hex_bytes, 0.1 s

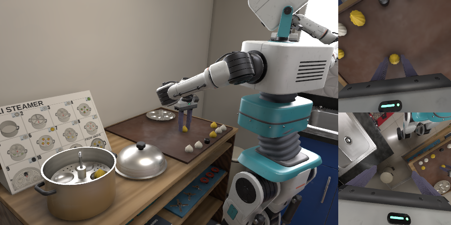R 610 162 1335, 0 100 0, -98 0 -20, 128. L 112 532 1252, 0 100 0, -78 0 -63, 46. Base. Camera 558, 2 33 94, 100 -5 0

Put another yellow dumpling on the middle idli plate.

800800800800800800000800800800800800800AA4800800800
